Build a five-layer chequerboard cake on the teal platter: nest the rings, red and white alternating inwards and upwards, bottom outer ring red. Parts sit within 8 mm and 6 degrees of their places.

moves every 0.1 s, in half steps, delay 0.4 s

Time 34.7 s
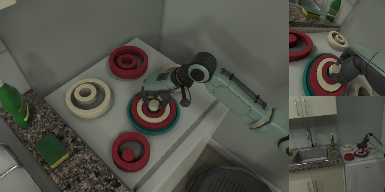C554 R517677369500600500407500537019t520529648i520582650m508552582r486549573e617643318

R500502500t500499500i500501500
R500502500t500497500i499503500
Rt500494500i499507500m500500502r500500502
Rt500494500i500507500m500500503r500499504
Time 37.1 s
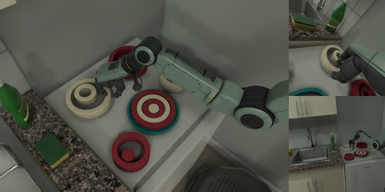C554 R473673377496600501402496517009t520535648i521576650m508552585r487549576e581628336

Rm500500501
hold
hold
hold
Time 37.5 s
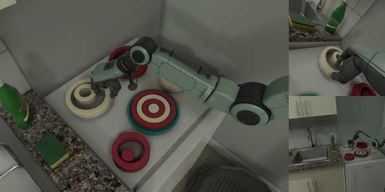C554 R471674377495600500402495517014t520533648i521579650m508552589r487549580e580627337

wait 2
R501514502
R501526502
R500528500
R500524500
R502518499
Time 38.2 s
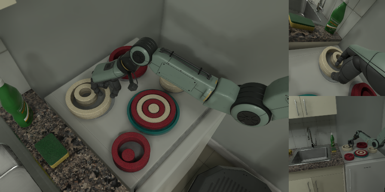C554 R471674377495600501402495517014t520533648i521579650m508552590r487549580e581627336

R502512499
R500508500t500504500i500497500
hold
R500500500i500497500
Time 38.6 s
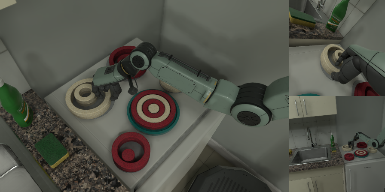C554 R472680377495600500402495517014t520533648i521579650m508552590r487549580e581628336

R500502500t500503500i500497500
Ri500497500
Rt500503500i500496500
Ri500496500
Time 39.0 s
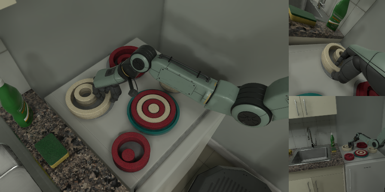C554 R472682377495600501402495517010t520536648i521577650m508552590r487549580e581628336

Rt500499500i500501500
Rt500502499i500497499m500500499r500500499
R502496499501500502500t500507498i501494498m500500496r500500496
R502492499501500506500t500508498i501492498
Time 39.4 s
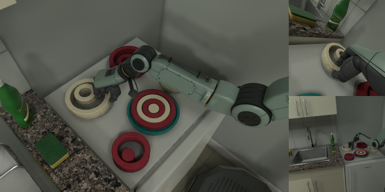C554 R472682377495600501402495517006t520538648i521574650m508552590r487549580e581628336

R503486501502500513500m500500496r500500496
R504478500504500516500m500500496r500500497
R508460498504500516500i501492498m500500496r500500497
R519446497503498514500t501506499m500500496r500500497
R550454492502496508500m500500496r500501497
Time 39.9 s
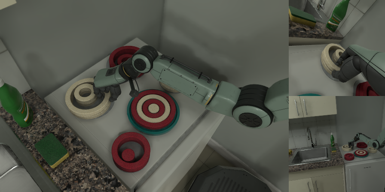C554 R472680378490599502402490517004t519540648i521573650m508553586r487549576e584629335

R585470490501496502500
R602484488500494500500m500500497r500501497
R605494487500492500500m500500497r500501497
R605502487501490497500
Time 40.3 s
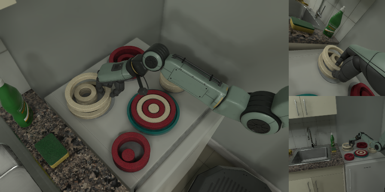C554 R477671377480598504403480515004t519540648i521573650m508553581r487549572e592634332

R606506488501490497500m500501498r500501498
R605508489501492497500
R604512488501492497500
R597516489501492497500
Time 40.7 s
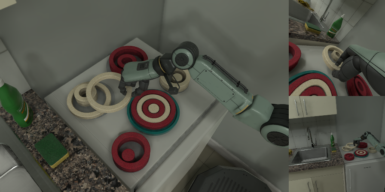C554 R500668374480598504403479509004t520540648i521573650m508553577r487550568e609641325

R588518489501494497500
R571518491501496497500
R555516492499496498500
R536514495
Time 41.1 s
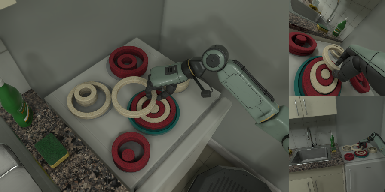C554 R523670371480598504402480503004t520540648i521573650m508554576r487551567e624644316

R521510498
R511504499
hold
hold
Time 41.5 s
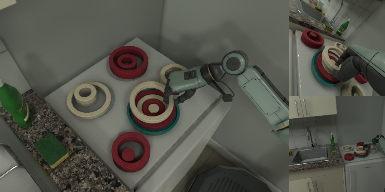C554 R535674370480598504402480501004t520541648i521573650m508554576r487551567e631644309

hold
R500514500497500499500
R501524497493500499500t501504499i501494498
R501520497t500501500i500498500
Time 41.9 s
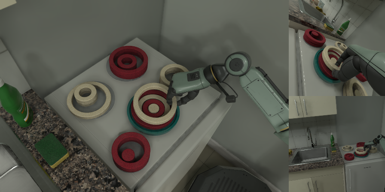C554 R537674369481598504402481501004t520541648i521573650m508554576r487551567e631644308

R500510500t500499500i500501500
hold
R502502499t500499500i500501500
Rt500499500i500501500
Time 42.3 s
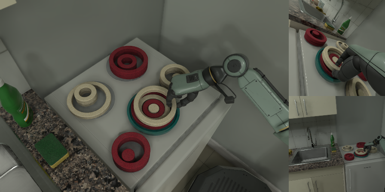C554 R537678369481598501402481501004t520540648i521573650m508554576r487551567e631644308

R500502500t500497500i499503500
Rt500496500i499504500
Rm500500502r500499502
Rt500498500m500501505r500499506
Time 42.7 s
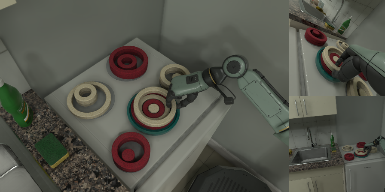C554 R537679369481598501402481501007t519539648i521575650m508554576r487551567e631644308

Rt500498500m500500506r500499506
R500498500m500498508r500499507
R500490500m500499507r500499506
R499478498m500499506r500499506
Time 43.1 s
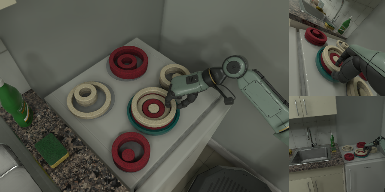C554 R537679369481598501402481501012t519535648i520579651m508554578r487550569e631644308

R496466493m500500503
R489460483501500497500m500500502
R474468457499500494500
R457480434499500494500
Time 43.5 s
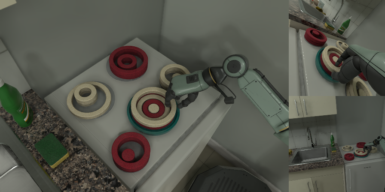C554 R537677369481598501402481501013t519534648i520579651m508552587r487549578e631644308

R450490420500498491500
R447498415499498489500
R445502414499500489500
R447506415499500489500
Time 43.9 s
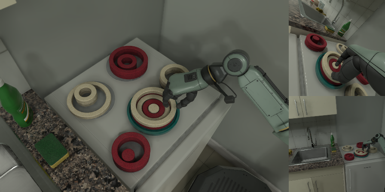C554 R531670360485599501401485501013t519534648i520579651m508552589r487549580e631644309

R451508422499500489500
R457512430498500492500
R465512444497498495500
R474512457498498496500
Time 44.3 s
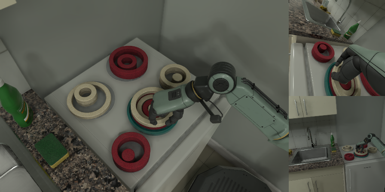C554 R520670341494600501400494501013t519534648i520579651m508552589r487549580e627644311

R483510471499500498500
R489506483
R496502493
hold
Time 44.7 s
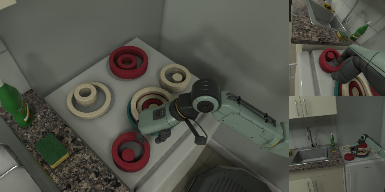C554 R512673328500600500400500500013t519534648i520579651m508552589r487549580e621643312

R500500500
hold
R500502500
R502514499
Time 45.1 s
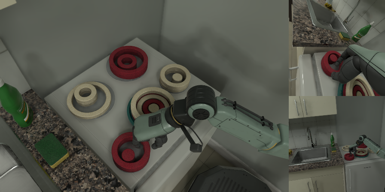C554 R511674325500600500400500501013t519534648i520579651m508552589r487549580e621643312

R502524499
R500526500
R500522500
R500518500
R500512500i500496500
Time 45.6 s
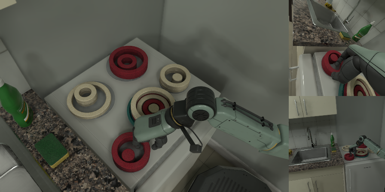C554 R511677325500600500400500501013t519534648i520579651m508552589r487549580e621644312

R500506500t500503501i501493500
Ri501493500
R500502500t500504500i501493499
Rt500505500i501493500
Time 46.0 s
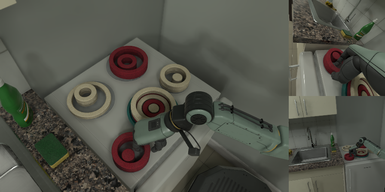C554 R511681325500600500400500501013t519534648i520579651m508552589r487549580e622644312

R500502500t500503500i500498500
Rt501504499i501496499r500500499
Rt501508498i501492497m500500496r500500496
hold
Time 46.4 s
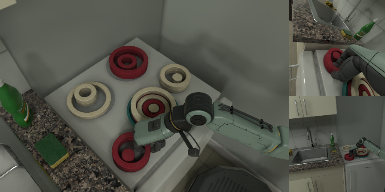C554 R511681325500600500400500501006t519537649i521571651m508552589r487549580e623644312

R500500500t501509498i501491497m500500496r500500496
R500492500m500500496r500500497
R500482500m500500496r500500497
R500464500m500500496r500500497
R502450504m500500496r500501497
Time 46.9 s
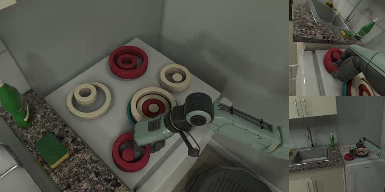C554 R511681325500600500400500501005t519538649i521570650m508553585r487549576e623644312

R508442521500502500500
R516442541501504497500m500500497r500501497
R529456566500508496500
R539474586500510496500m500501498r500501498
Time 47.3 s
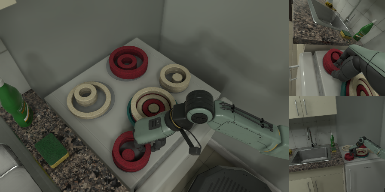C554 R511676325500600500400500501004t520538649i521570650m508553581r487549572e621643312

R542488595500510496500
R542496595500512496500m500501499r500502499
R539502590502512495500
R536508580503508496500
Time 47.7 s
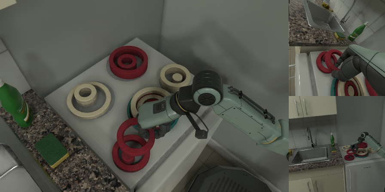C554 R516665336501600500400501505004t519538649i521570650m508553577r487550569e619643314

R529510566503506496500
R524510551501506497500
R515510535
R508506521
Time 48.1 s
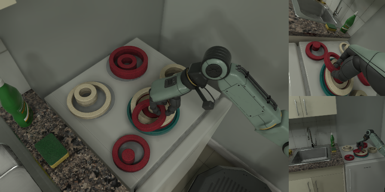C554 R525664357504600500401504513004t519538649i522569650m508554576r487552568e619643317

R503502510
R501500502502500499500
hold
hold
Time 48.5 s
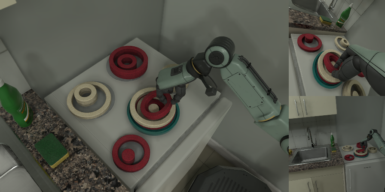C554 R530666367505600499401505516004t519539649i522569650m508554576r487552568e619643319

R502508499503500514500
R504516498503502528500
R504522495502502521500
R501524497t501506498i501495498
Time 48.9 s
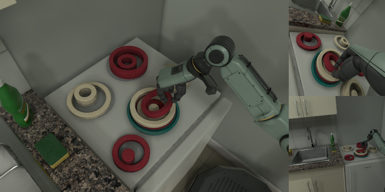C554 R530666367505600500401505516004t519539649i522569650m508554576r487552568e619643319

R498524501t500502500i500498500
R498520501t501500500i500501500
R500512500t501500500
R502506499t500499500i500501500
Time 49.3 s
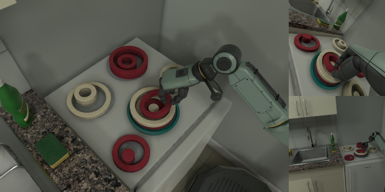C554 R530670367492600502402492517004t519539649i522568650m508554576r487552568e627644313

Ri500502500m500500501r500500501
R500502500t500496500i499507500m500501504r500498505
Rt500495500i499509500m500499508r500497508
Rm500499505r500497508
